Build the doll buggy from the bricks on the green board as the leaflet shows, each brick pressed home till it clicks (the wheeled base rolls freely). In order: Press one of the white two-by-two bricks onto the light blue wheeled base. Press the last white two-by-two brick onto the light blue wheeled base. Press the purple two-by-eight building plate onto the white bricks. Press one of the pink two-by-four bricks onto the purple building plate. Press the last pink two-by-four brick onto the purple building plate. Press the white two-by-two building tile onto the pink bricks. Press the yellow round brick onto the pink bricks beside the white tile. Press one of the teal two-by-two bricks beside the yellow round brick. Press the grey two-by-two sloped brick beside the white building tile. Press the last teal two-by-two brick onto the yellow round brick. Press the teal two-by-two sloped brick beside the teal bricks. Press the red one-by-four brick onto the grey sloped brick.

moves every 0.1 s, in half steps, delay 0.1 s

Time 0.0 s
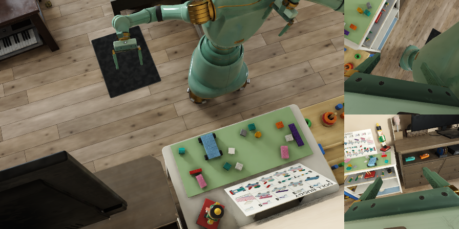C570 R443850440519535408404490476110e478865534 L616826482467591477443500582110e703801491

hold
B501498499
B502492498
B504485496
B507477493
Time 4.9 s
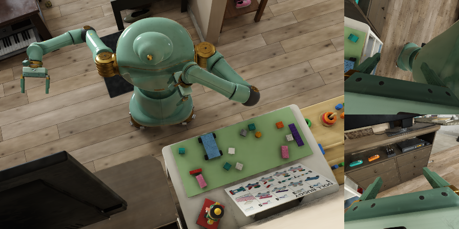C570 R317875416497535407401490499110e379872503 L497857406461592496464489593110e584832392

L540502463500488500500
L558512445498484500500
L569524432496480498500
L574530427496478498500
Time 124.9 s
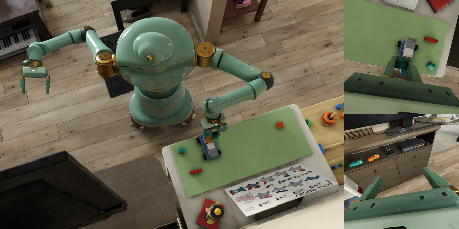C570 R317875416497536407401490499110e380872503 L545877357512593464405501469031e602836411

L490532497
L500520502
hold
hold
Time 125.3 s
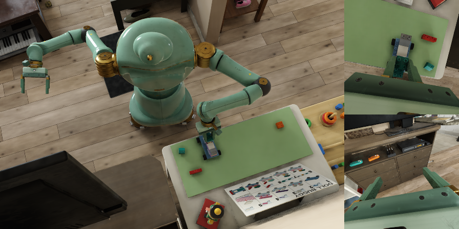C570 R318875416497536407401490499110e380872503 L541883356513592464405500468031e600839407

hold
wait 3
L502506500
L502512502
L500514502
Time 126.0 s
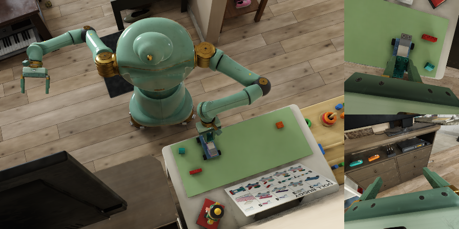C570 R317875416497536407401490499110e379872503 L542883355512592464405500468031e600839407

L500518502
L500518500
L500514500504500502500
L500506498
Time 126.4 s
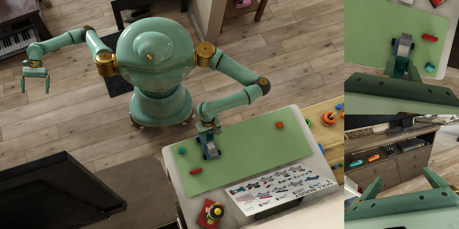C570 R317875416497535407401490499110e379872503 L542884356513592463405500468031e600840407

L500498498
L500494500
hold
L500494502
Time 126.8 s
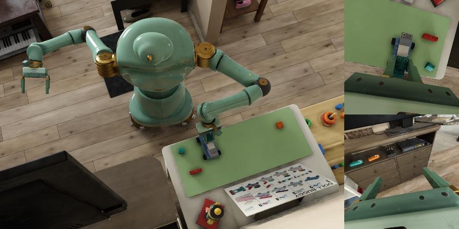C570 R317875416497536407401490499110e379872503 L542884356512593465405500468031e600839407

hold
hold
L500498500
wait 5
L500496502
hold
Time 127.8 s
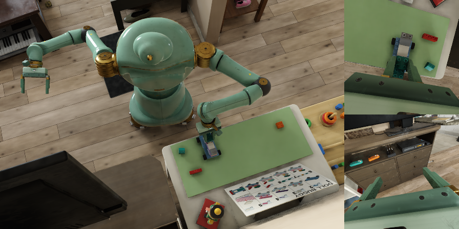C570 R317875416497536407401490499110e379872503 L542884356512593465405500468031e600839407

hold
hold
L500514500
L500524500
L500518502
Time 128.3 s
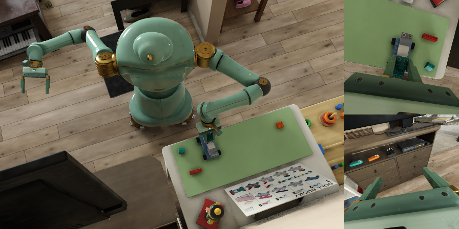C570 R317875416497535407401490499110e379872503 L542884355512593465405500468031e600840407

L500518502504502500500
L500510500
L500502500502500500512
L500500500
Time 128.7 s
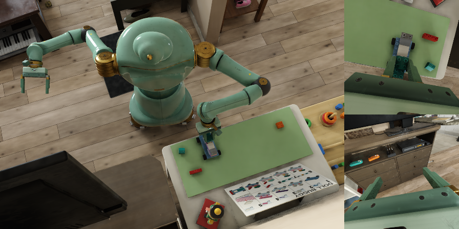C570 R317875416497535407401490499110e379872503 L542884356512593464405500468031e600840407

hold
L500498502
hold
hold
L500472500
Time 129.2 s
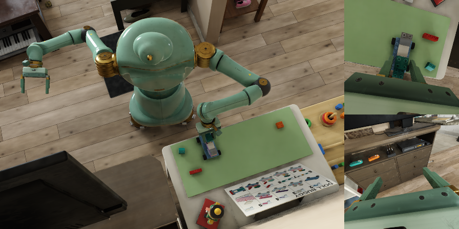C570 R317875416497535407401490499110e379872503 L541884356512593465405500468043e600840407

L498442500
L483426496500504500500
L465430492500510500500
L440472485500516500500
